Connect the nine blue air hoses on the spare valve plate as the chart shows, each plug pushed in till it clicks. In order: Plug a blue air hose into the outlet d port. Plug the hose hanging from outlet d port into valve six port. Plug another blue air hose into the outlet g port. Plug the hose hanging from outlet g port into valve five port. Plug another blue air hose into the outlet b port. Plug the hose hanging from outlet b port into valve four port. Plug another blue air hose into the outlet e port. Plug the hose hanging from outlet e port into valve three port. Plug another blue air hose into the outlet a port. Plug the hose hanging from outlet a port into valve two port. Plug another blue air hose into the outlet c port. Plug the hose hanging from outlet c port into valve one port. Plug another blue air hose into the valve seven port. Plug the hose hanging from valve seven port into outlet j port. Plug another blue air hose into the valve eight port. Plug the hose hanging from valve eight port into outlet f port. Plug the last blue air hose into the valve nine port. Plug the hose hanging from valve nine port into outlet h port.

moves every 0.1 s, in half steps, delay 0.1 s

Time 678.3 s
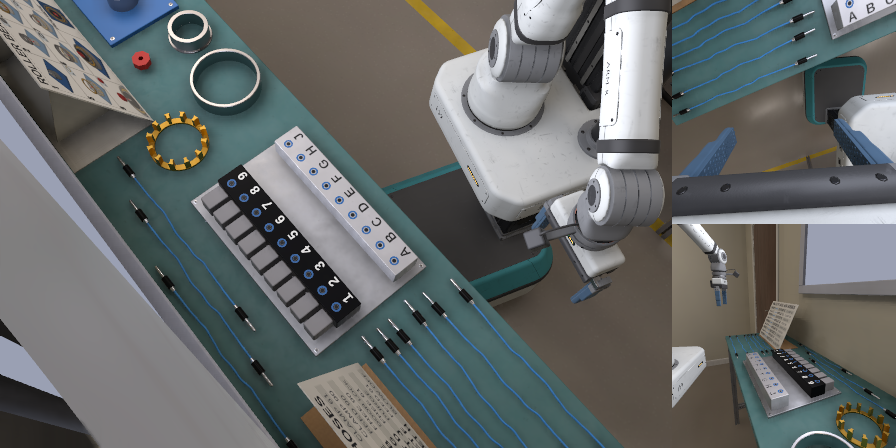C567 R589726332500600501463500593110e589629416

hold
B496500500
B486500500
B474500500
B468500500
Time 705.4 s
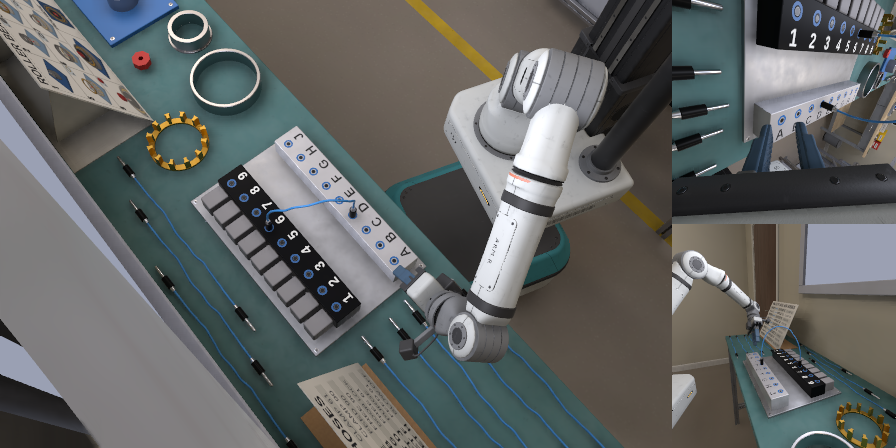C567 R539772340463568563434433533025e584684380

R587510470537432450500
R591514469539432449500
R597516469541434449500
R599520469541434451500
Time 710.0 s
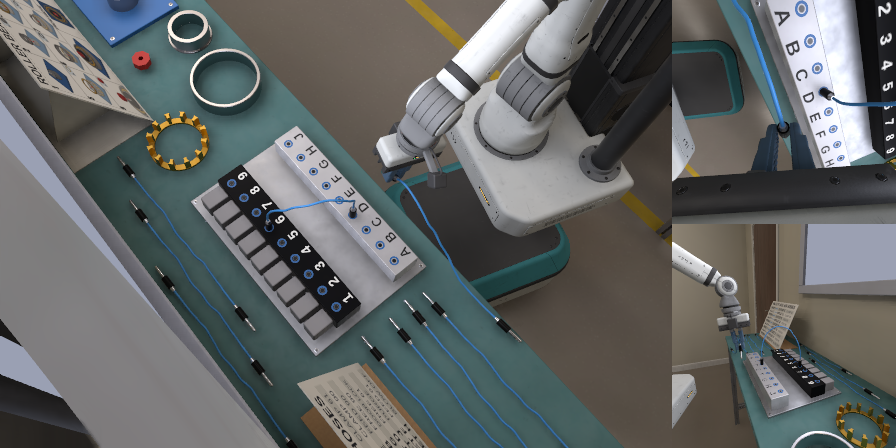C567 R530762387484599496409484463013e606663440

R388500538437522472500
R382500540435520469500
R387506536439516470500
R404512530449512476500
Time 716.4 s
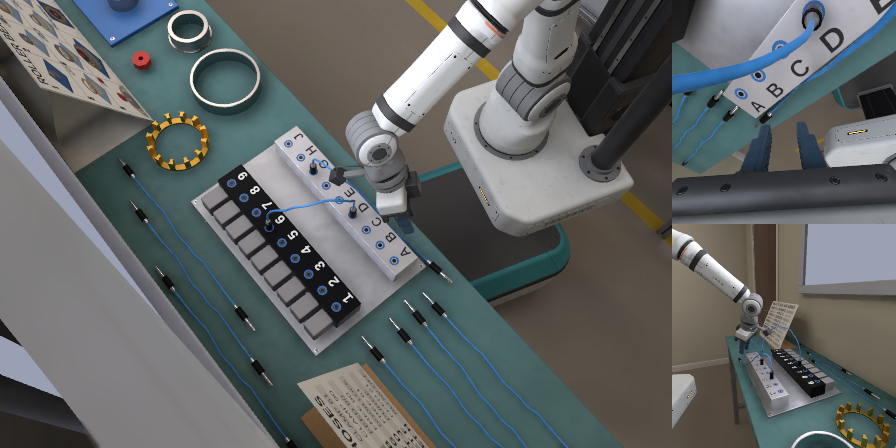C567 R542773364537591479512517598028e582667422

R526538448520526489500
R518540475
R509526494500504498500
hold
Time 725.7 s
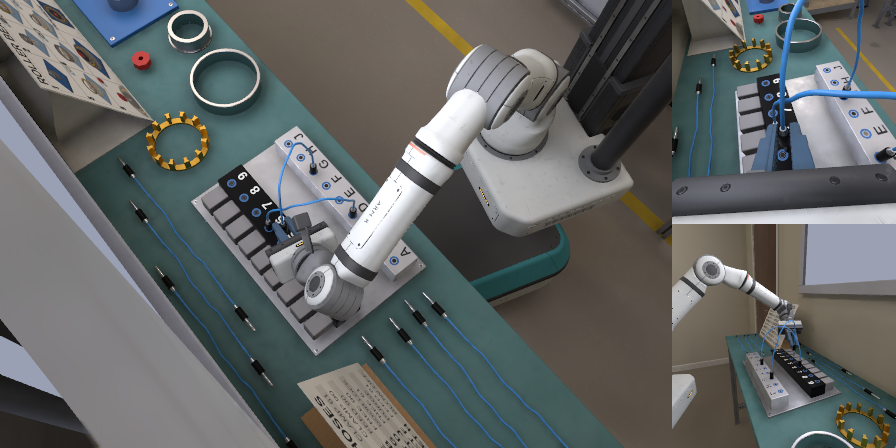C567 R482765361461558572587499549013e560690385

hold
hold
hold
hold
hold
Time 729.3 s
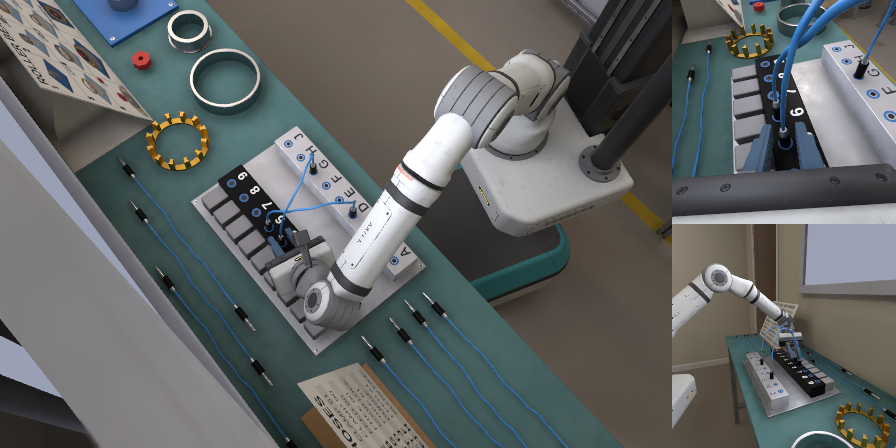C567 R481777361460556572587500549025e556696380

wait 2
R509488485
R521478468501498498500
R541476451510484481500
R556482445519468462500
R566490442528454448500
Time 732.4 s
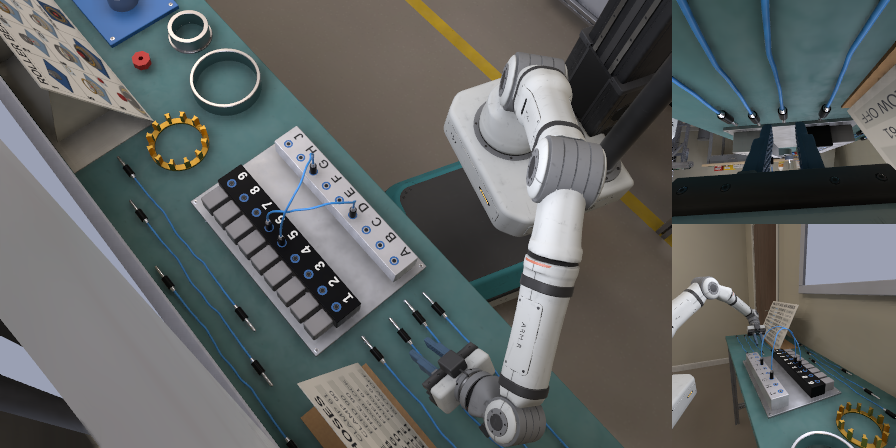C567 R545784311451564559423500436025e589704358

hold
R492512510
R483524523500502500500
R475532531
R473534532500502500500
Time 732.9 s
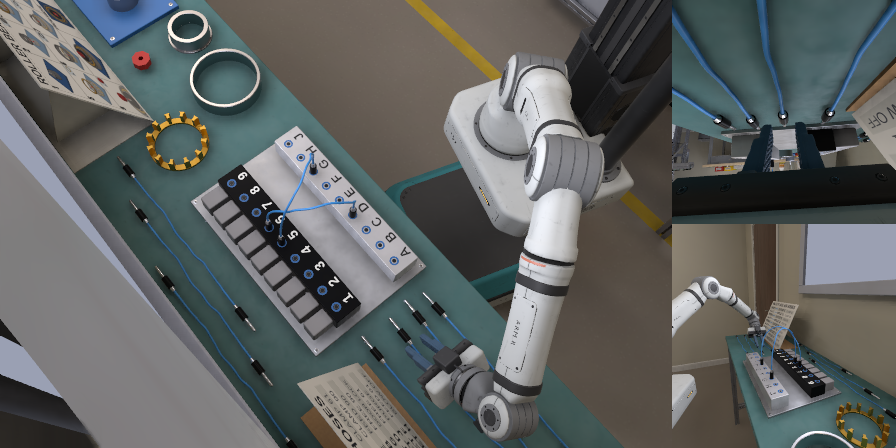C567 R543788314452564560422500437025e588704358

R480530526
R486522518
R494510510
hold
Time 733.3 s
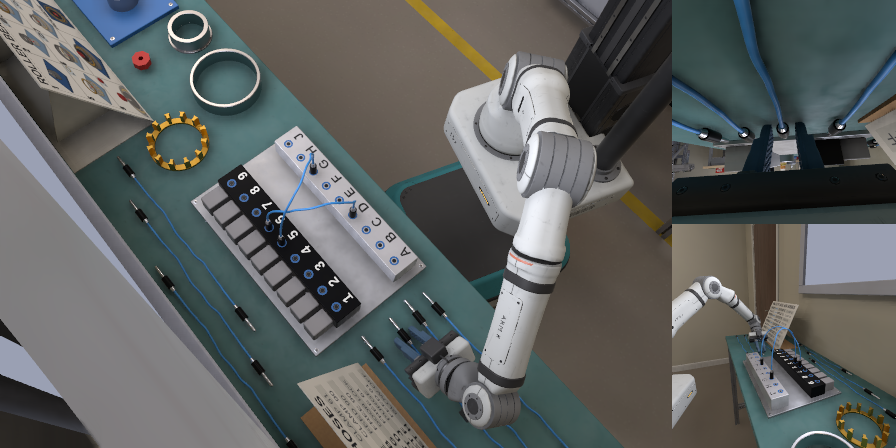C567 R539793319452564560422500437025e585703359

R497504503500502500476
hold
hold
hold
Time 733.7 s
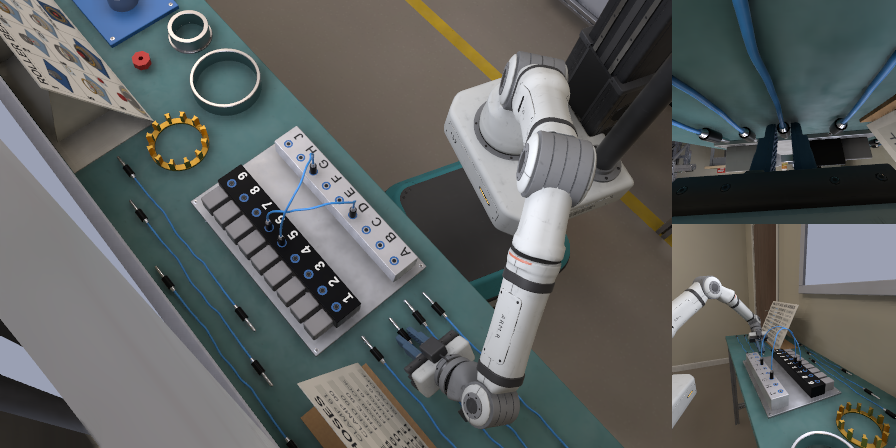C567 R539793319453564560421500438014e585703359

hold
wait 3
R501484498498500500500
R505464497491500498500
R503442505469504491500
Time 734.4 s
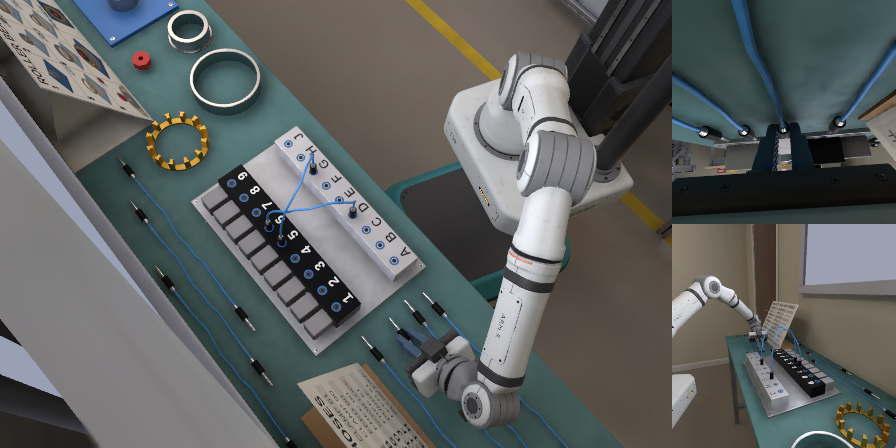C567 R539791319453565560421500438012e585703360

R498430517444510483500
R493420531426520477500
R492416541419530473500
R484418562421542474500
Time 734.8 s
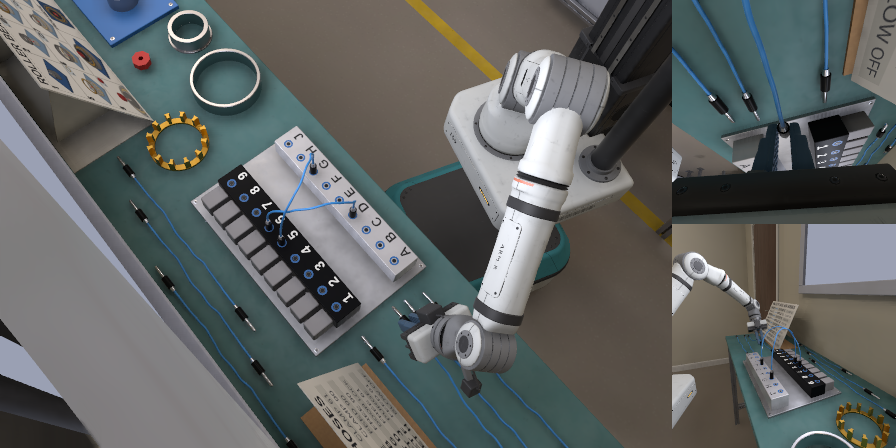C567 R539777323466589532415486449012e585685378

R475422582428550477500
R471444600432554482500
R469466609433556488500
R473486599438546491500
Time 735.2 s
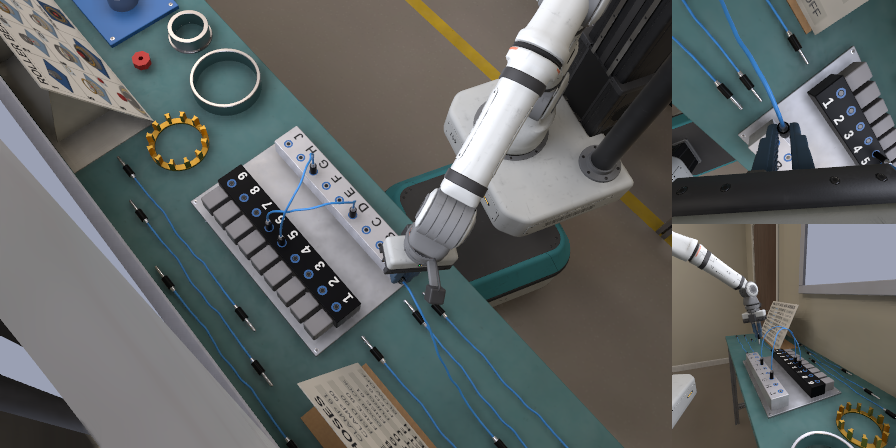C567 R534764340484598490402483492012e588667413

R477494580441532494500
R481500563445524495500
R484504545451518494500
R491510529457512492500
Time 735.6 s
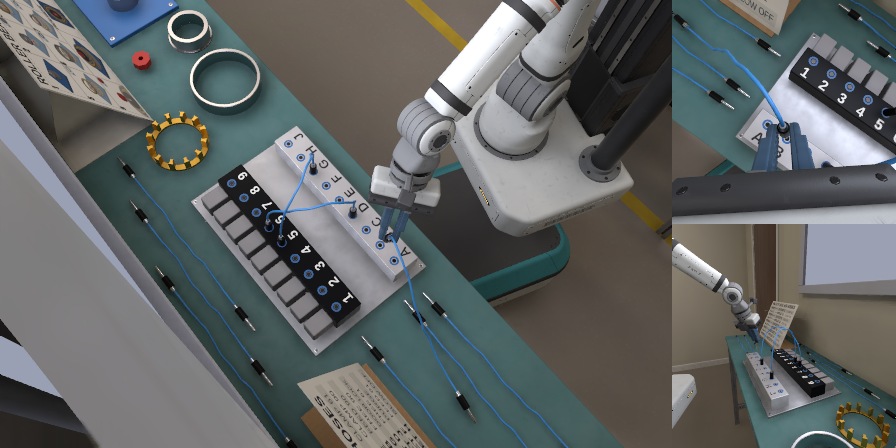C567 R530762357482587454403491521012e600663434

R493522514468508494500
R495532505479504497500
R500528498489502499500
hold
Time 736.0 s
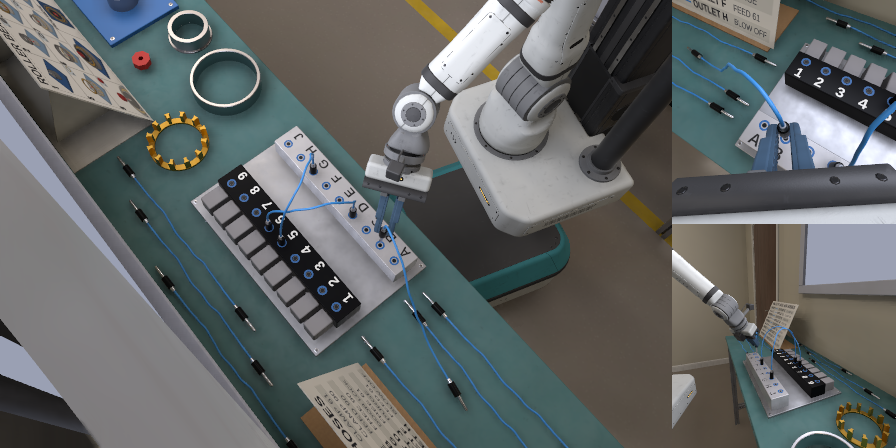C567 R529768359483577439404500527012e600663435

hold
R500498500
hold
R498504500498500500500
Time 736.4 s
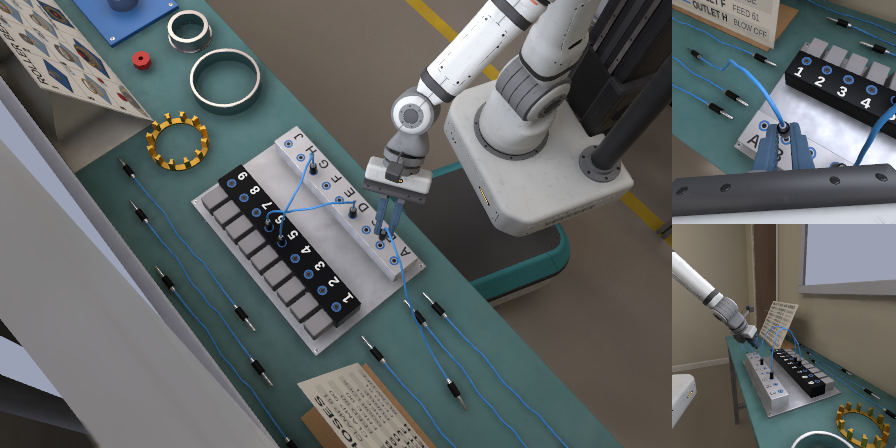C567 R529768359483577438404500527012e598663434

R499510502
R499514502498500499500
R500512502
R502512500
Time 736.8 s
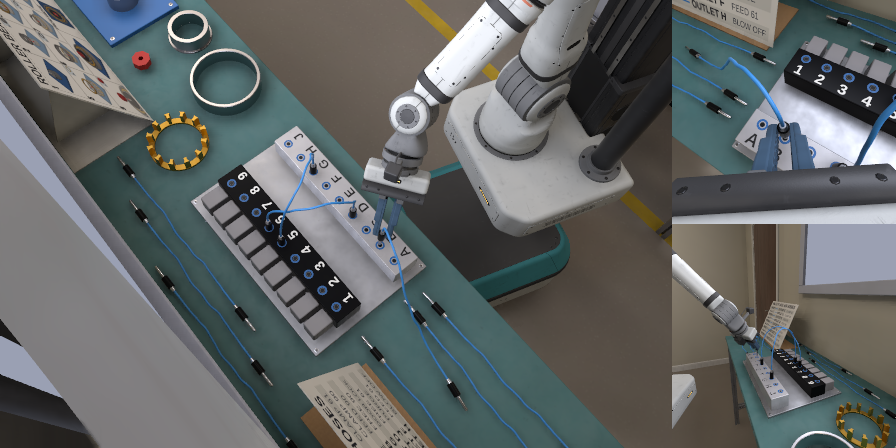C567 R528771360483576437404501527012e597663433

R502512500
R500516500
R500516500
R498512500
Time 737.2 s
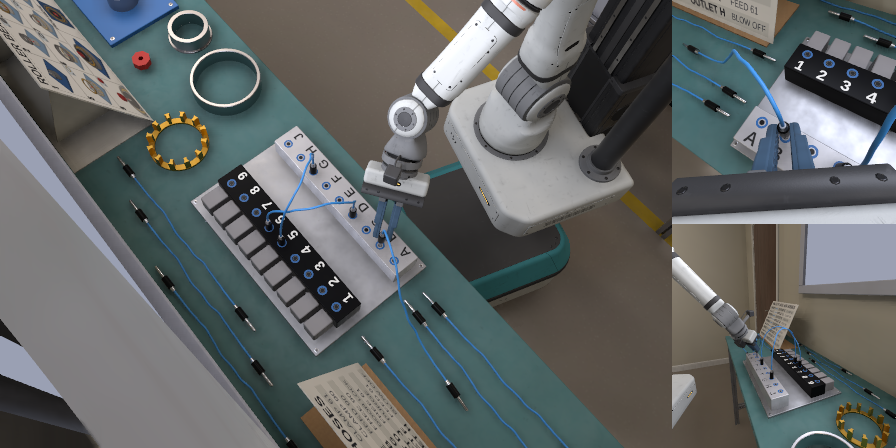C567 R529773360483576437404501527012e595663432

hold
hold
hold
R500510500
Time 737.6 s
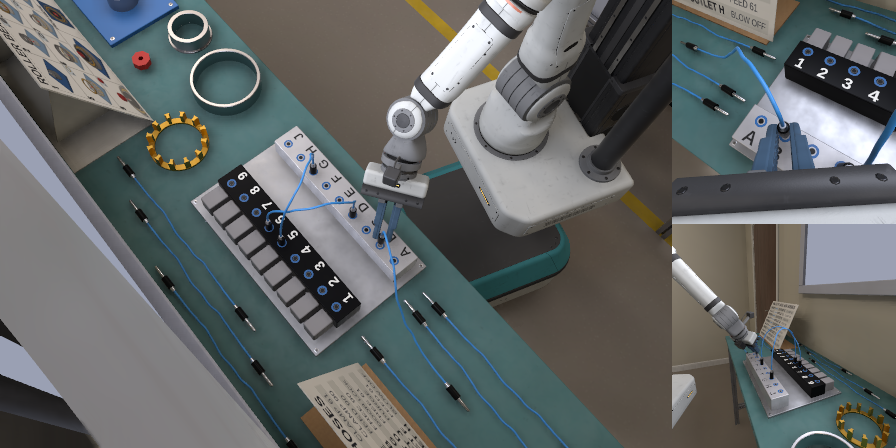C567 R529774360483576437404501527012e594664432

R500520502
R500526502
R500528500
R500530500
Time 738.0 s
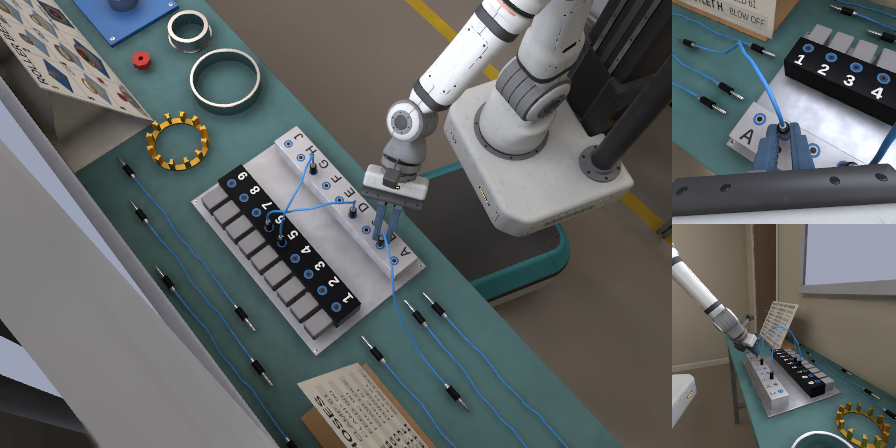C567 R529777360483575436404501527012e592664431

R500532500
R500524500
R500516502
R500506502
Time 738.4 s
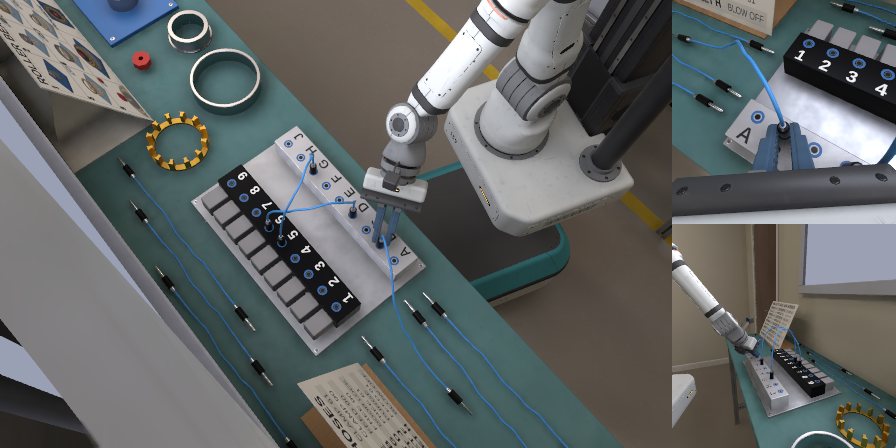C567 R529779360483575436404501527012e589664429

R500498502
R500496502
hold
hold
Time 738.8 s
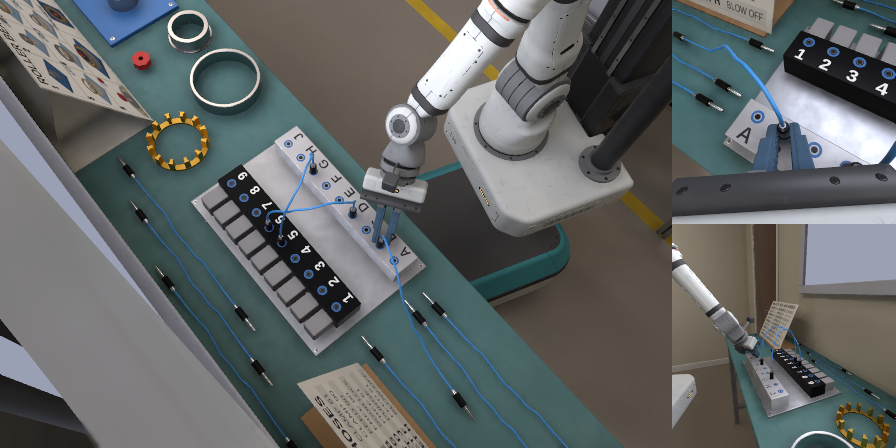C567 R529779360483576437404501527012e590664429

hold
hold
hold
hold
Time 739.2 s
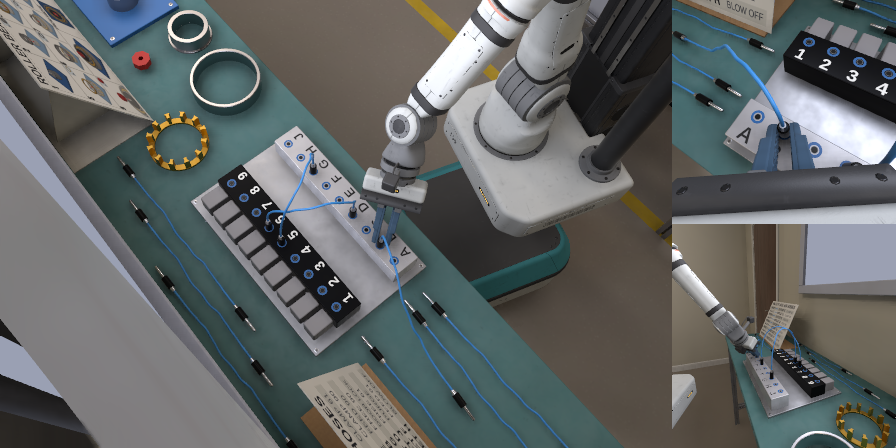C567 R529779360483576437404501527012e590664429

hold
R500496502500500502514
R500496502500500502513
hold
hold
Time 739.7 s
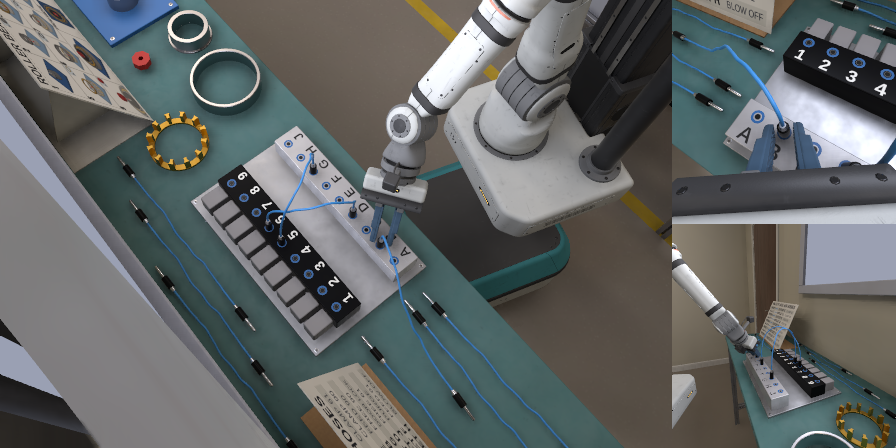C567 R529779360483576437404500527025e590664429

hold
R500500500
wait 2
R503484514
R514468523499502496500
R542462510497514480500
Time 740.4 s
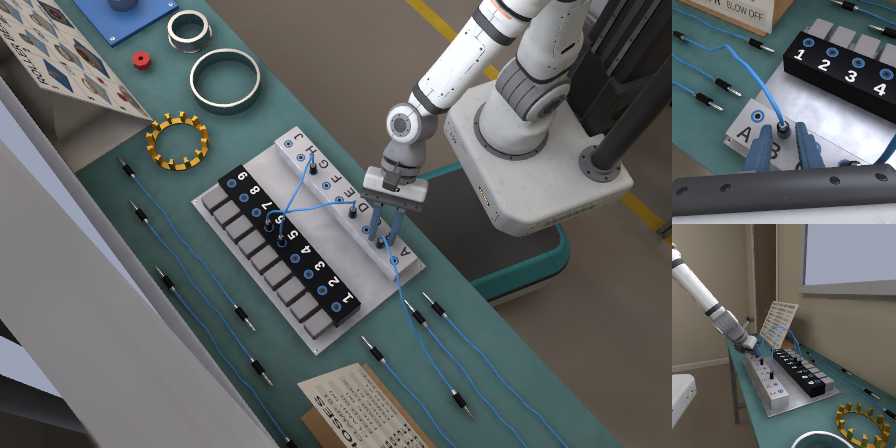C567 R529778361483576437404500527025e592664430

R570468484497528462500
R584480456497542445500
R584492442496550435500
R575500430499556428500
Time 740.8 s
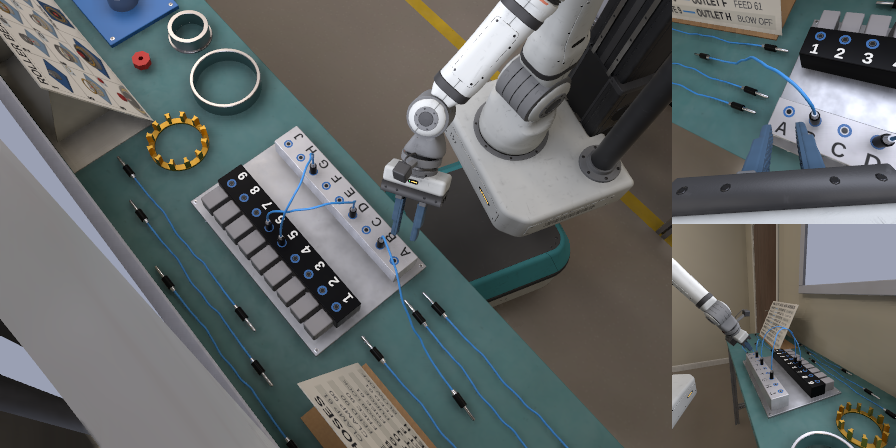C567 R541771359489578438413522543025e602663436

R565500424502558425500
R554500420504560425500
R543500417506560424500
R534502413510560425500
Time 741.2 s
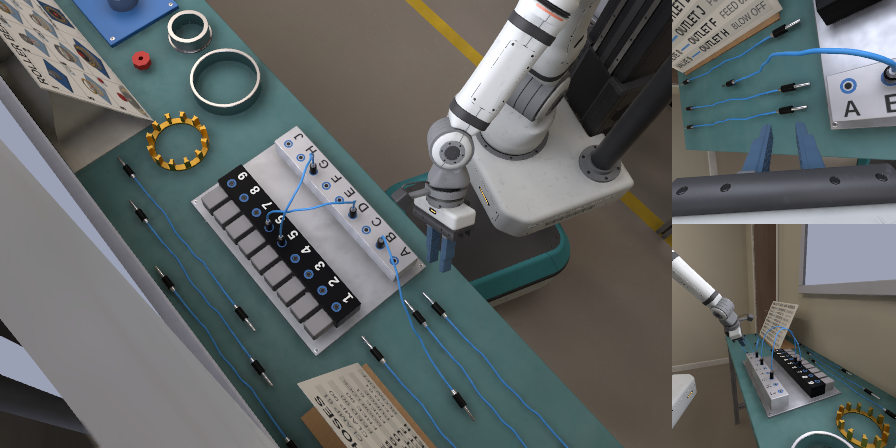C567 R556771342506580440466558574025e596663429

R527502411515560426500
R516506409517560428500
R507508405519560427500
R496514400523560428500
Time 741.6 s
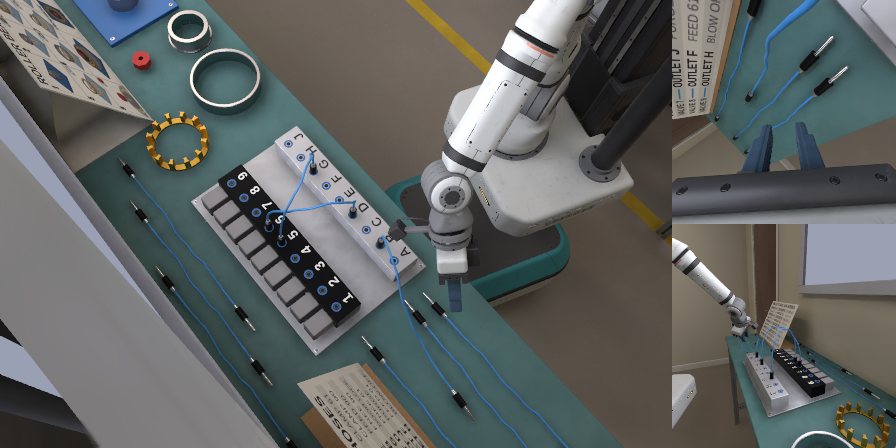C567 R560772326519580443521554582025e590666418

R486520396526558430500
R483528399525552436500
R485536409522544447500
R498540435514528466500
